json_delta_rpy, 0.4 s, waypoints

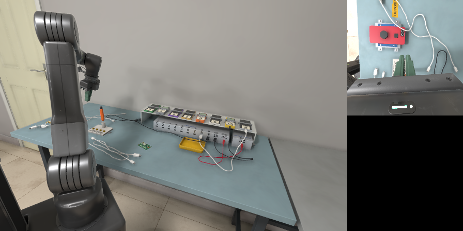R 218 523 183, -22 24 -94, 75 66 0, 3. Base. Camera 44 -508 505, 57 72 -40, 80 -60 5

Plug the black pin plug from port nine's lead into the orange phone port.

{"arm": {"position": {"x": 89.3, "y": -68.3, "z": 2.8}, "rotation": {"roll": 1.5, "pitch": 1.1, "yaw": -31.3}, "grip": 0.06}, "base": {"forward": -0.2, "left": -0.1, "turn_left": 0.0}}
